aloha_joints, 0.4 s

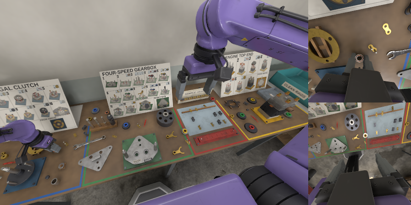R joints 151 57 66 116 -4 -128 102, 365 -216 367, 0 0 -100, 0 -100 0, 94. L joints 139 51 2 100 -46 -52 6, 459 440 19, 0 -1 -100, -35 -94 0, 26. Torso joints 720. Base. Camera 126 -19 633, 64 -16 -75, -24 -97 0
[2.425, 0.895, 0.038, 1.746, -0.798, -0.916, 0.111, 0.28, 2.635, 0.995, 1.147, 2.032, -0.071, -2.226, 1.782, 1.00, 0.720, 0.000, 0.000, 0.000]

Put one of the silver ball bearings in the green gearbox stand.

[2.604, 0.887, -0.006, 1.830, -0.757, -1.025, 0.157, 0.01, 2.636, 0.998, 1.147, 2.033, -0.071, -2.227, 1.781, 1.00, 0.720, 0.000, 0.000, 0.000]
